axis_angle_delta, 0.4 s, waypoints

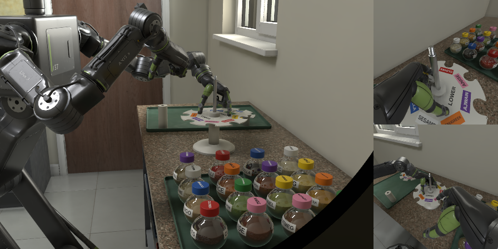R 470 -63 295, -32 47 -82, 83 56 0, 59, tips 15 -4 125, 15 97 125, 6 44 74, -10 40 66, -21 39 59. L 591 134 136, -4 -49 -87, -100 8 -1, 61, tips 15 7 124, 14 -96 125, 6 -43 69, -10 -41 61, -22 -41 55. Base. Camera 737 -1177 489, -18 94 -29, 98 19 0

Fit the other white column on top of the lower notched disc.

right position: 0.0 0.0 0.1; rotation: -0.88 -0.48 -0.02 0.1; gripper: 5.9; thumb: 0.0 0.0 0.0; index: 0.0 0.0 0.0; middle: 0.0 0.0 0.0; ring: 0.0 0.0 0.0; little: 0.1 0.0 -0.1
left position: 0.1 0.6 0.4; rotation: -0.40 -0.06 -0.91 0.6; gripper: 6.1; thumb: 0.0 -0.2 0.1; index: 0.1 -0.2 0.0; middle: 0.0 -0.1 0.5; ring: 0.0 0.0 0.2; little: 0.0 0.0 0.3
base: 0.0 0.0 0.0
